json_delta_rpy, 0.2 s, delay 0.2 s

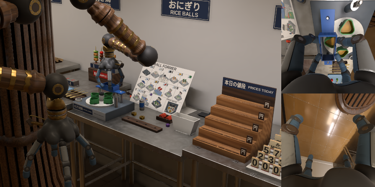R 300 -444 241, 0 0 -100, 77 64 0, 195, tips 0 -110 179, 109 0 179, 0 109 179, -109 0 179. L 33 687 157, 1 -1 -100, 34 -94 1, 75, tips 0 47 178, 49 0 178, 1 -47 178, -47 1 178. Base. Camera 875 -1433 883, -27 90 -33, 96 29 1

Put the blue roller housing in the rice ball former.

{"left": {"position": {"x": 0.3, "y": -0.4, "z": -1.5}, "grip": 0.31}}
